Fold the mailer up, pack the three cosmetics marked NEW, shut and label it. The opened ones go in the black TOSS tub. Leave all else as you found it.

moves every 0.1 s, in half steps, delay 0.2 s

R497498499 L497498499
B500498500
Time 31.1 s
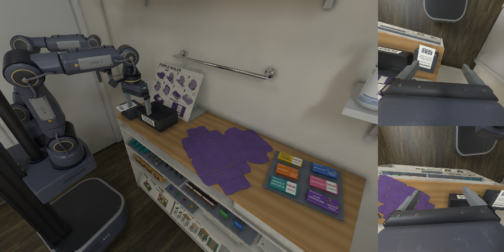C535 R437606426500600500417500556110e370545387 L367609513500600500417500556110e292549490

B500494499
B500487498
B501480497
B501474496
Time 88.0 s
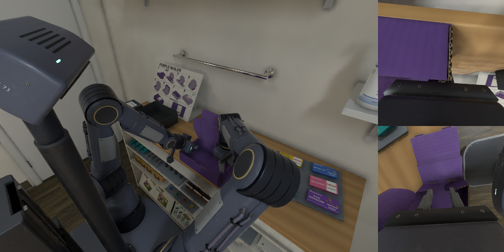C535 R530653383504600505424506435043e529571306 L499661427552567554428500569010e436562358

hold
hold
L498510501502500499495
R503518494 L498500501502500499495
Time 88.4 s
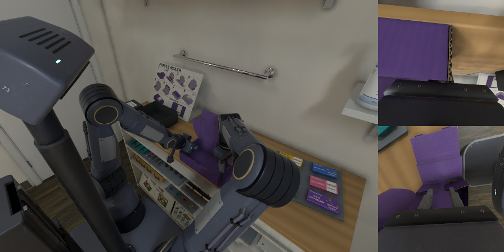C535 R530653383504600505424506435042e529571306 L499661427551567553428500569010e436562358

R506494490 L498498501503500498495
R510468485497504502460
R513468479500514509460
R520484470503526514460 L499500498
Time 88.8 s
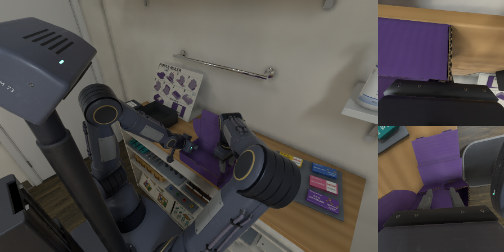C535 R531651382503600503423504436044e529571305 L499661427551567553428500570009e435562358

R524496466504534516460
R524496466504536516500
R524496468504536516467
R524498468505536518500
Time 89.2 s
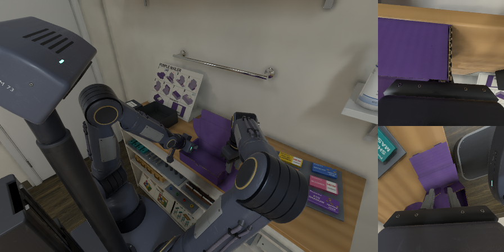C535 R536648376494600506412498452025e528570298 L499661427551567554428500569009e435562358

R524498468504534519500
R526498469503534517500
R525498470504534516500
R524496468504536516500
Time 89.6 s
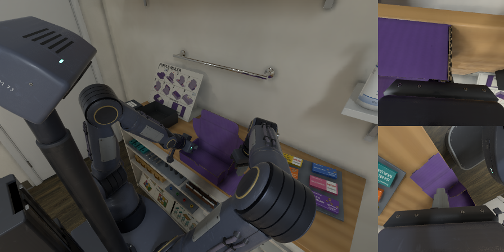C535 R542647368482598513403485480000e526569290 L499661427551567554428500569009e435562358

R525496470505534518500
R525498470505534518500
R526502469503536517500
R525504470503534517500
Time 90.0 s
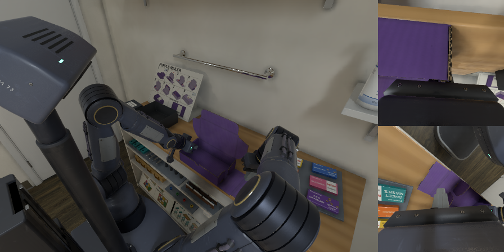C535 R547647363475595521403474501000e525568286 L499661427551567554428500569009e435562358

R524512473505534518500
R522518474505536518500
R516526480503536517500
R512532489503534517500 L497500499499500498500
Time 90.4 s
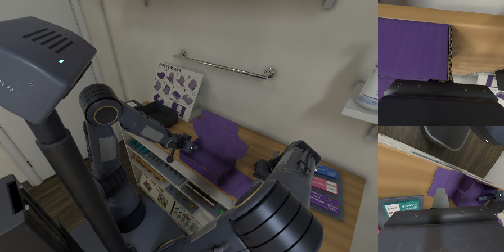C535 R553649357470590531411461525000e524568282 L499661427551567554428500569009e435562358

R505538497504534516500 L497500499497500495500
R500540500504534516500 L498500501492500490500
R497542502504534516500 L497500502491500489500
R497538504504532516500 L497500502491498489500
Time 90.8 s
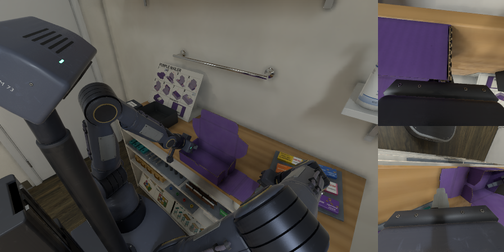C535 R555656355468585542426450545000e525569281 L499661427553567552428502569009e434561359

R501522502503520510500
L498498501500500496500
R497500499500502500500
hold
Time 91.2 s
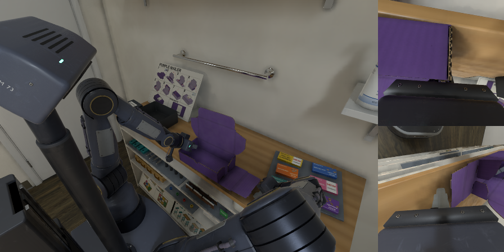C535 R555663355469581550441443557000e527570281 L498661427556567549428510569009e430560366

L499500498
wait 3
R497498502
hold
hold
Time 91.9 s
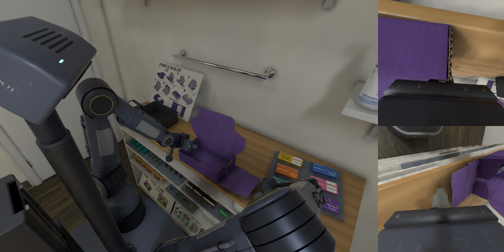C535 R555663355469581550441443557000e527570281 L498661427556567549428510569009e429560366

hold
R484488513
R472476525
R469462526 L500500500502500499500
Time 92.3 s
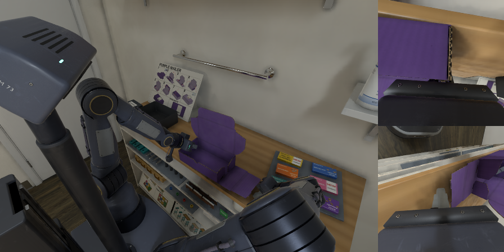C535 R555663355469581550441443557000e527570281 L498661427556567549428510569009e429560366

R473456522 L500500500503500501500
R475460521 L504498495506500503500
R480470518501500502512 L504498495509500504500
R477470520505500504500 L504498495509500504500
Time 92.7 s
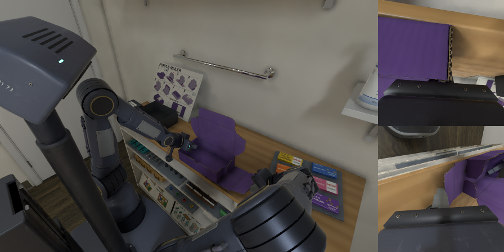C535 R550656360469581549441443557000e523568280 L498661427555567550428508569009e430560365

R469468526509500509534 L501498497507500505500
R471474525511500512500
R474482524511500512540
R476490523508500507527
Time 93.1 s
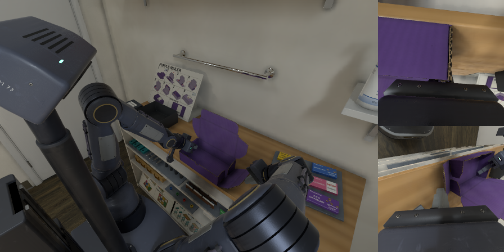C535 R545649365467579552443439555005e521567280 L499661427551567553428501569009e435562358

R473494522504500503521 L499498498502500499500
R471498525 L499500498
R468502529
R465504531
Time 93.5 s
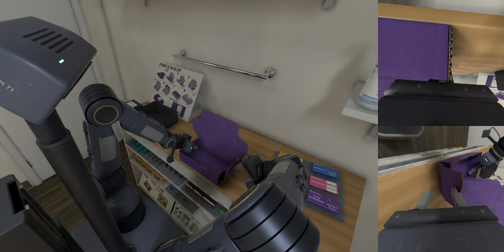C535 R540647370462574556446433552054e521567280 L499661427551567554428500569009e435562358

R465506531499500498500
R465512531493500492500
R466516530486500487500
R469518526479498479500
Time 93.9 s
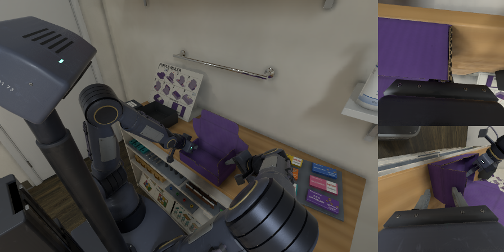C535 R533647376463574556446434552054e522567283 L499661427551567554428500569009e435562358

R471518523476498474496
R483514514475500472500
R493512504474502473494
R498512501473500472500
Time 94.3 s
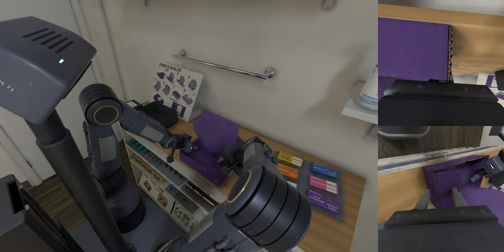C535 R527651382473585545438449559054e522567288 L499661427551567553428500569009e435562358

R499514498475500471500
R500520500475500472496
R501526497476500474490
R501530497478500478500
